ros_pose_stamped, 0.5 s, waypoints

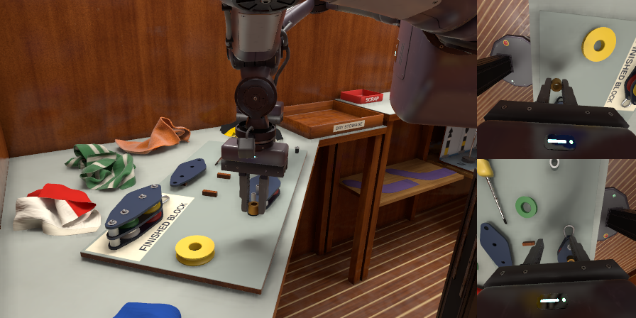R 423 -115 99, 0 0 -100, -100 -1 0, 52. L 364 166 90, 0 0 -100, 100 1 0, 21. Base. Camera 223 736 416, 27 -89 -37, -96 -29 0
right_pose: {position: {x: 0.4230, y: -0.1155, z: 0.0991}, orientation: {x: 0.710, y: -0.705, z: 0.000, w: 0.001}}
right_gripper: {position: 0.0524}
left_pose: {position: {x: 0.3642, y: 0.1664, z: 0.0896}, orientation: {x: 0.705, y: 0.709, z: 0.000, w: 0.001}}
left_gripper: {position: 0.0208}
base: {forward: 0.0000, left: 0.0000, turn_left: 0.000}

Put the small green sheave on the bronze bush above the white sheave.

right_pose: {position: {x: 0.4887, y: -0.1821, z: 0.0705}, orientation: {x: 0.709, y: -0.705, z: 0.000, w: 0.002}}
right_gripper: {position: 0.0618}
left_pose: {position: {x: 0.3836, y: 0.0631, z: 0.1049}, orientation: {x: 0.706, y: 0.708, z: -0.001, w: -0.001}}
left_gripper: {position: 0.0099}
base: {forward: -0.0001, left: 0.0000, turn_left: 0.000}
